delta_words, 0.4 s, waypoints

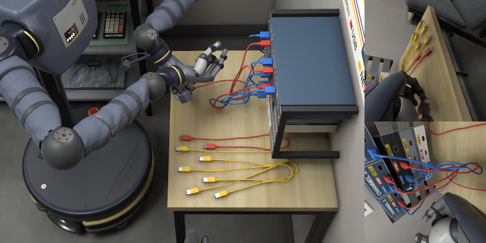R 72 1145 984, 61 -39 68, 50 86 5, 12, tips 15 28 125, 15 66 126, 7 43 74, -10 40 66, -21 39 60. L -22 1363 1002, 46 88 16, -36 2 93, 0, tips 18 -35 106, 19 -55 107, 7 -44 68, -10 -40 61, -21 -40 55. Camera 1394, -2 84 55, 100 3 0

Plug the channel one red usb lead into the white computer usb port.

R left 11 down 2 near 7 tipnear 10 ccw 9 tipright 5 open 1t500500500i500500500m500501500r500500500l500500500 L right 1 up 15 near 2 tipnear 2 cw 17 tipleft 1t501494498i501506498m500500496r500499496l500499497
